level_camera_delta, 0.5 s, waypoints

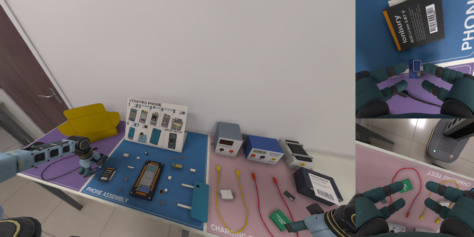R 390 515 68, 0 100 0, -100 0 -7, 35, tips 19 -26 110, 19 26 110, -19 26 111, -19 -26 110. L -459 640 364, -1 100 0, -42 0 -91, 26, tips 19 21 109, 19 -21 109, -19 -21 109, -19 21 109. Base. Camera 645, 0 61 80, 100 0 0

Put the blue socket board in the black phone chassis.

R500500500500500500499t500500500i500499500m500500500r500501500 L500515499500500500500t500500500i500500500m500500500r500500500 B500500500
